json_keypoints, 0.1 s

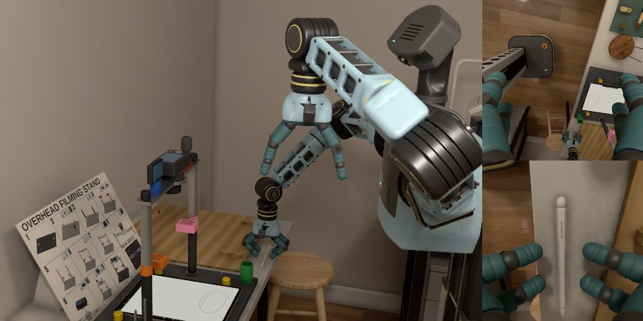R 383 -427 6, 0 0 -100, 99 -14 0, 33, tips 19 -24 109, 19 25 109, -19 25 109, -19 -25 109. L 313 234 512, 0 0 -100, 100 0 0, 112, tips 19 66 131, 19 -66 131, -19 -66 131, -19 66 131. Base. Camera 354 1218 820, 7 -95 -29, -100 -8 4
{"right": {"points": [382.9, -427.2, 125.8, 356.6, -423.2, 5.9, 409.0, -430.5, 5.8], "thumb": [18.6, -24.5, 108.6], "index": [18.6, 24.7, 108.8], "middle": [-18.6, 24.6, 108.7], "ring": [-18.6, -24.5, 108.6]}, "left": {"points": [313.6, 234.1, 632.2, 379.0, 233.9, 512.0, 247.3, 233.9, 512.4], "thumb": [18.6, 66.1, 131.0], "index": [18.6, -66.1, 131.0], "middle": [-18.6, -66.1, 131.0], "ring": [-18.6, 66.1, 131.0]}, "base": [0.0, 0.0, 0.000]}

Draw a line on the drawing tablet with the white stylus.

{"right": {"points": [375.9, -421.2, 179.2, 349.0, -417.1, 59.2, 402.4, -424.5, 59.1], "thumb": [18.6, -24.8, 109.5], "index": [18.6, 25.4, 109.7], "middle": [-18.6, 24.6, 109.7], "ring": [-18.6, -25.3, 109.5]}, "left": {"points": [312.5, 234.6, 632.4, 378.1, 234.2, 512.3, 246.4, 234.2, 512.5]}}
